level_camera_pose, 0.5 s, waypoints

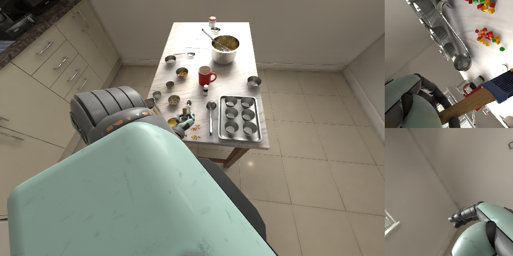R 337 21 269, -13 25 96, 99 8 11, 81, tips 13 -10 103, 18 89 104, 3 90 105. L -63 503 343, -25 19 95, -97 -4 -25, 6, tips 15 -26 90, 15 -50 91, 5 -37 55. Head 52 60. Camera 1416, -4 89 46, 100 5 0
R584505317487525596599508511081t500500500i500500500m500500500 L484626336475519595403496475006t500500500i500500500m500500500 E500500

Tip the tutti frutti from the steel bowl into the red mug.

L487626331447519583416496446000t500496499i500503499m500500499
